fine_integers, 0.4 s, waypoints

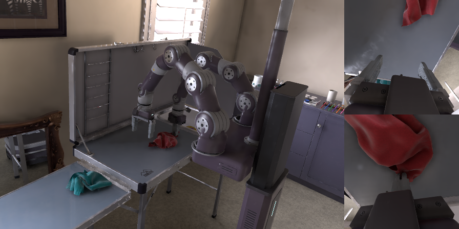R 465 -206 812, 0 0 -100, 100 -1 0, 4. L 471 92 916, 0 0 -100, -100 -1 0, 94. Base. Camera -389 1166 1580, 51 -78 -37, -81 -58 11
46540,-20592,81152,-22330,-22058,49,357,47144,9186,91553,-22339,22058,-9,9400,0,0,0

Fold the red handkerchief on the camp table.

46718,-20475,81137,-22348,-22076,73,588,47185,9202,91545,-22434,22182,-130,9400,5,-9,-1
